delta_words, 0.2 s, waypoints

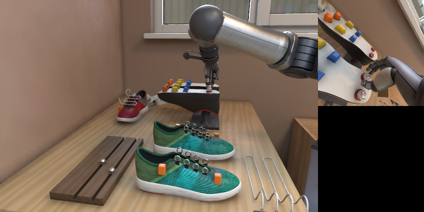R 207 210 1077, -1 100 -1, 44 2 90, 25, tips 12 21 105, 20 58 105, 5 58 105, -8 34 55. Base. Camera 382, 0 27 96, 100 0 0

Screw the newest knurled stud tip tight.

R right 2 up 1 away 1 tipaway 1 ccw 25 tipright 1 close 1t500500500i500500500m500500500r500500500 B500500500
